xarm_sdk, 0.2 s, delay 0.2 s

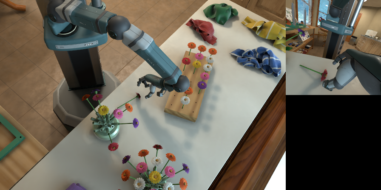R 398 340 72, 5 -47 -88, -92 -36 14, 41, tips 15 8 124, 15 85 125, 7 44 74. Base. Camera 1047 192 1177, -49 11 -87, 18 98 3
arm.set_servo_cartesian([398.1, 340.1, 71.8, 171.2, -26.6, -64.6])
arm.set_gripper_position(363)
arm.move_thumb(14.9, 8.4, 123.9)
arm.move_index(15.1, 84.8, 125.2)
arm.move_middle(6.6, 44.1, 74.0)
base.move(0.0, 0.0, 0.0)

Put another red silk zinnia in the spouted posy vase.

arm.set_servo_cartesian([397.8, 338.7, 66.0, 169.1, -25.9, -62.6])
arm.set_gripper_position(366)
arm.move_thumb(14.9, 8.1, 123.9)
arm.move_middle(6.6, 43.6, 73.3)
